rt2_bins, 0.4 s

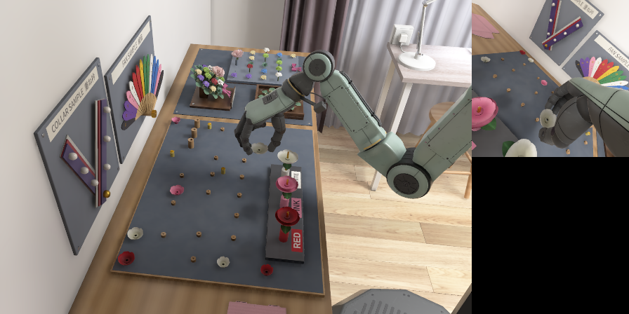R 573 59 131, 3 2 -100, 81 59 3, 41, tips 19 25 148, 31 85 150, 8 85 149, -14 51 68. Base. Camera 204 868 809, 37 -68 -63, -86 -50 4

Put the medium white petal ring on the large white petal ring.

0 87 109 154 128 127 108 197 128 128 128 128 128 128 128 128 128 128 128 128 128 128 128
